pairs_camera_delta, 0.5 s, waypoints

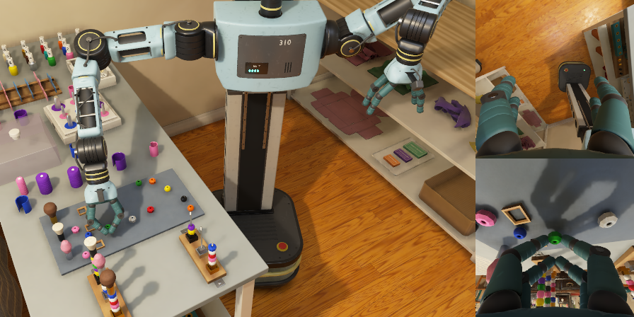R -354 190 1299, 12 96 24, 95 -18 25, 15, tips 18 -15 130, 19 16 131, -19 8 128, -19 -6 128. L 399 -138 1226, -4 73 68, -99 4 -10, 112, tips 19 66 131, 19 -66 131, -19 -66 131, -19 66 131. Base. Camera 1076, 4 -73 -68

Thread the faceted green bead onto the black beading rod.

R: position x=+110 y=-40 z=-50 rotation rx=-0.1 ry=-0.1 rz=+0.0 grip=-15 thumb thumb_x=+0 thumb_y=+3 thumb_z=+0 index index_x=+0 index_y=-7 index_z=-2 middle middle_x=+0 middle_y=+3 middle_z=+0 ring ring_x=+0 ring_y=-2 ring_z=+0 | L: position x=+1 y=-1 z=+1 rotation rx=-0.1 ry=+0.0 rz=+0.1 | base forward=+0 left=+0 turn_left=+0.0
